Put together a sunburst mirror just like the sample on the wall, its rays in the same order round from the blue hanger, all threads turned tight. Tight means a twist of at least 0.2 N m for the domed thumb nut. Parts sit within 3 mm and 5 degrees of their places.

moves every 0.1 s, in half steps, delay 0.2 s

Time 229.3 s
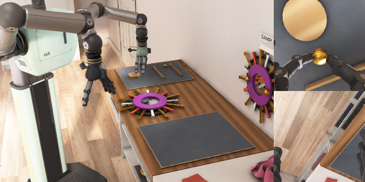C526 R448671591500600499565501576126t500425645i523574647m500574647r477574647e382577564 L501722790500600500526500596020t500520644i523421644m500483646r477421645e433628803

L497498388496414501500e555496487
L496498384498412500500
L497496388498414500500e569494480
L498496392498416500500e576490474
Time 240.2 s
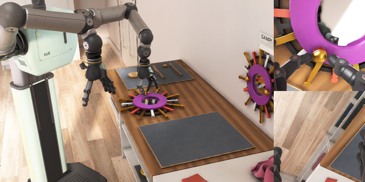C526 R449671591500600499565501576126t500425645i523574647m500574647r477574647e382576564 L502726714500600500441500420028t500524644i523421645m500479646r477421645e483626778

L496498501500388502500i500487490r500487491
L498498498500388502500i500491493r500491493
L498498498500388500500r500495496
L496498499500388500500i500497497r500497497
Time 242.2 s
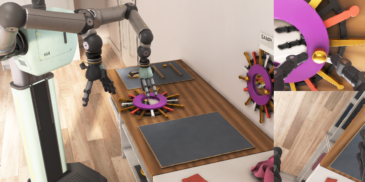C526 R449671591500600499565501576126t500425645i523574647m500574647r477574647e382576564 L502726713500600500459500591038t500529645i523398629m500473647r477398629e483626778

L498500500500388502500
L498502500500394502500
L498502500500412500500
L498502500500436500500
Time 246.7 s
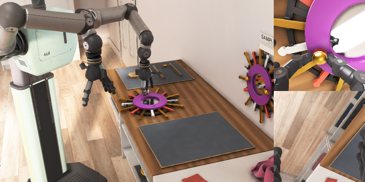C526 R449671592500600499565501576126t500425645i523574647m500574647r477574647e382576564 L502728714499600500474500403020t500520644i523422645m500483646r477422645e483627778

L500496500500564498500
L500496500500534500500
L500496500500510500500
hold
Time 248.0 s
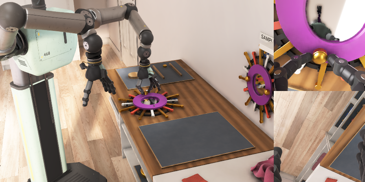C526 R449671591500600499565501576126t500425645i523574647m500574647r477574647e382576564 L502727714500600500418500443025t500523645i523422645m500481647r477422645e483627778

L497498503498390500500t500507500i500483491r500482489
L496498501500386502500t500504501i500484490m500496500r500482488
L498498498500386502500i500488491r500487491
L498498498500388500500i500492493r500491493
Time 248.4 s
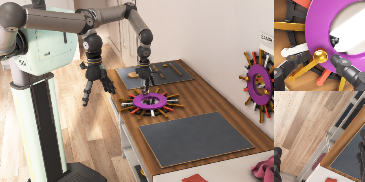C526 R449671592500600499565501576126t500425645i523574647m500574647r477574647e382576564 L502726714500600500479500402038t500529644i523409638m500473647r477409638e482626778

L496498501500390500500t500499500i500491492
L496498501498386500500
L496498501498388500500i500493494
L498498498500388502500i500496496
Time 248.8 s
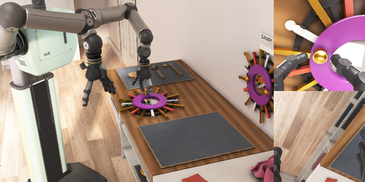C526 R449671591500600499565501576126t500425645i523574647m500574647r477574647e382576564 L502726714500600500559500419039t500529645i523402633m500473647r477398630e483626778

L498498498500388502500i500496496
L498498498498388500500i500499499
L496496501498386500500
L496496499500388502500
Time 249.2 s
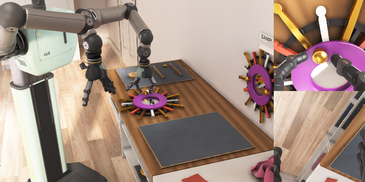C526 R449671591500600499565501576126t500425645i523574647m500574647r477574647e382576564 L502726714500600500599500490038t500529645i523398629m500473647r477398630e483626778

L498498498500388502500
L500498498500390500500
L500498500500388500500
L498498500498388502500
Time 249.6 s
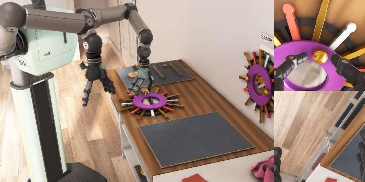C526 R448671592500600499565501576126t500425645i523574647m500574647r477574647e382576564 L501726714500600500580500560038t500529645i523397629m500473647r477398630e483626778

L498498500498388502500
L498498500500386500500
L498498498500388500500
L498496498498388500500
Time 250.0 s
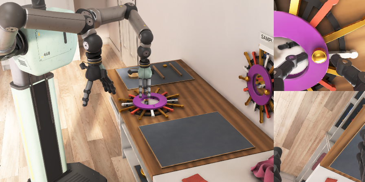C526 R449671592500600499565501576126t500425645i523574647m500574647r477574647e382576564 L502726714500600500499500600038t500529645i523397629m500473647r477398630e483626778

L498496500498388502500
L498498500500386502500
L498500500500388500500
L498502500500390500500
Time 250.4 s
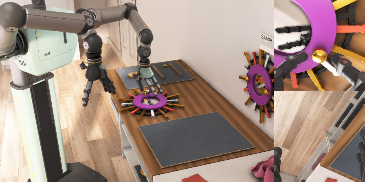C526 R449671591500600499565501576126t500425645i523574647m500574647r477574647e382576564 L502726714500600500432500573038t500529645i523397629m500473647r477398630e483626778

L498502500500412500500
L498502500500436500500
L498500500498466500500
hold
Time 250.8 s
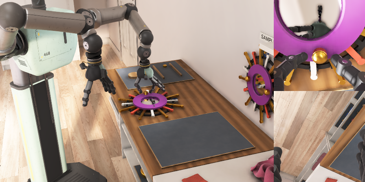C526 R449671591500600499565501576126t500425645i523574647m500574647r477574647e382576564 L502727714500600501400500499038t500529645i523397629m500473647r477398630e483627778

L496498501500498500500
hold
L498498498
Lt500498500m500502500
L498500498t500495500m500505500
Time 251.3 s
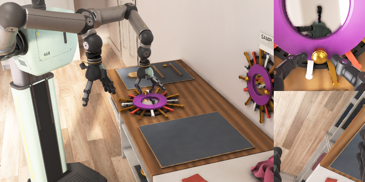C526 R449671591500600499565501576126t500425645i523574647m500574647r477574647e382576564 L502727714500600500401500489038t500529645i523397629m500473647r477398630e483627778

L498500498500502500500t500495500m500505500
Lt500495500m500505500
L498498500t500495500m500505500
Lt500495500m500505500
Lt500495500m500505500
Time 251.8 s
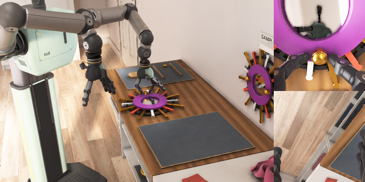C526 R449671591500600499565501576126t500425645i523574647m500574647r477574647e382576564 L502727714500600500400500490029t500524645i523397629m500477647r477398630e483627778

Lt500500499m500502500
Lt500489496i500503502m500516494r500502502
Lt500479491i500505505m500531484r500506505
L498498498500504500500t500471486i500506505m500541475
L498498498500522498500i500506505r500506505
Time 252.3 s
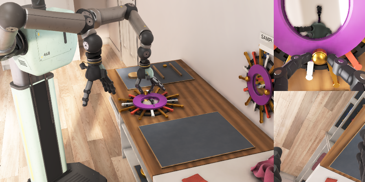C526 R448671591500600499565501576126t500425645i523574647m500574647r477574647e382576564 L502727714500600500400500490024t500522645i523397629m500480647r477398630e483627778

L498496498500548498500t500472486i500506505r500506505
L498496498502576500500i500507505r500507505
L498498498502600500500i500507505r500507505
L498496498500612498500
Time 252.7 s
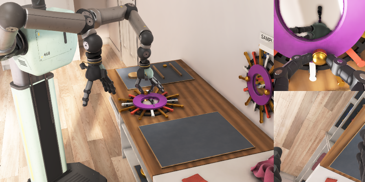C526 R449671592500600499565501576126t500425645i523574647m500574647r477574647e382576564 L502727714500600500400500502020t500520644i523404635m500483646r477404635e483627778

L498496498500612498500i500506503r500505503
L498496498500612498500
L498496498500614498500i500504502
L496498499502614498500i500506503r500503501
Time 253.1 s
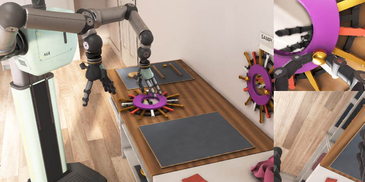C526 R449671592500600499565501576126t500425645i523574647m500574647r477574647e382576564 L502727713500600500435500576020t500520644i523412640m500483646r477411640e483627778

L496498499502612498500
L496496499502612500500i500505502r500503502
L496496499500614500500i500504502r500505502
L496498499500614500500
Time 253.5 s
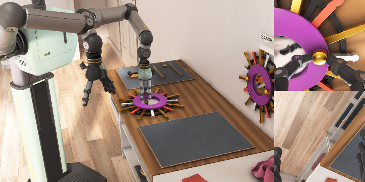C526 R449671592500600499565501576126t500425645i523574647m500574647r477574647e382576564 L502727714501600500514500599020t500520644i523419644m500483646r477416642e483627778

L496498499502612498500r500502501
L496496499502612498500r500502501
L496496501500612498500
L496498501500612500500
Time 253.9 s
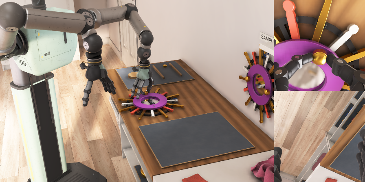C526 R449671592500600499565501576126t500425645i523574647m500574647r477574647e382576564 L502727714500600500583500555020t500520644i523422645m500483646r477421644e483627778

L496498501502614498500
L496498501502612498500
L498498500500614498500
L498498500500614500500
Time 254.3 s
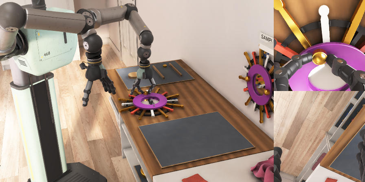C526 R449671591500600499565501576126t500425645i523574647m500574647r477574647e382576564 L502727714500600500599500486020t500520644i523422645m500483646r477422645e483627778

L498496500502612498500
L498498500502614498500
L498498500500614498500
L498496500500612498500
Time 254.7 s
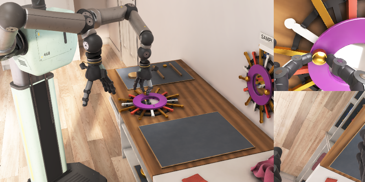C526 R449671591500600499565501576126t500425645i523574647m500574647r477574647e382576564 L502728714500600500555500416020t500520644i523422645m500483646r477422645e483627778

L498498500500612498500
L498498498500612498500
L498496498500608498500
L498498498500588500500
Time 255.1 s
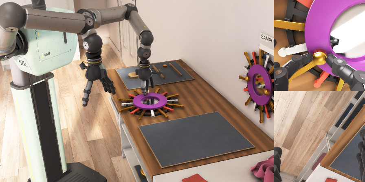C526 R449671591500600499565501576126t500425645i523574647m500574647r477574647e382576564 L502728714500600500473500404020t500520644i523422645m500483646r477422645e483627778

L498498498500564500500
L498496500500534500500
hold
L498498500500502500500
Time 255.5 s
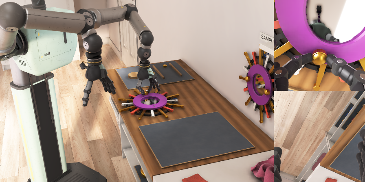C526 R449671592500600499565501576126t500425645i523574647m500574647r477574647e382576564 L502728714500600500417500445020t500520644i523422645m500482646r477422645e483628778

hold
hold
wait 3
L500496500
hold
